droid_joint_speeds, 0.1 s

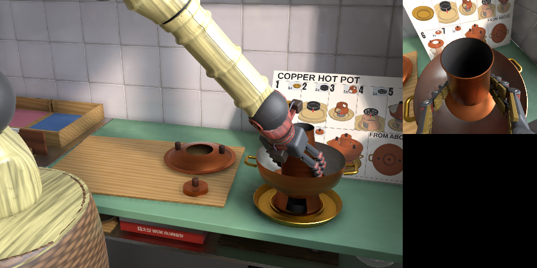R joints 54 0 86 53 79 24 73, 516 -485 895, 63 -20 -75, -30 -95 0, 91. Torso joints 260. Camera -525 -562 1419, 88 28 -39, 29 -96 -3

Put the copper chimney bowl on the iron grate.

[0.00, 0.00, 0.00, 0.00, 0.00, 0.00, 0.00, 0.18, 0.000]
